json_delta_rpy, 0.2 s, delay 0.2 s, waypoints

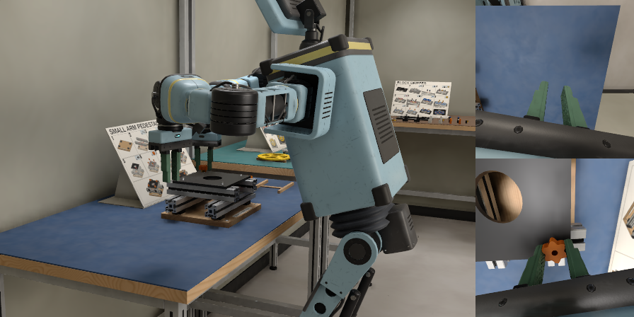R 468 -77 140, 0 0 -100, 99 17 0, 30. L 302 414 212, 0 0 -100, 23 97 0, 22. Base. Camera -474 1698 525, 41 -89 -17, -91 -42 1

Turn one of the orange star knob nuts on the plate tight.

{"right": {"position": {"x": 0.1, "y": 0.0, "z": 0.9}, "rotation": {"roll": 0.4, "pitch": -0.3, "yaw": -53.4}, "grip": 0.00}, "left": {"position": {"x": 0.6, "y": 1.0, "z": -0.2}, "rotation": {"roll": 0.1, "pitch": 0.0, "yaw": 0.5}}, "base": {"forward": -0.1, "left": 0.0, "turn_left": 0.0}}
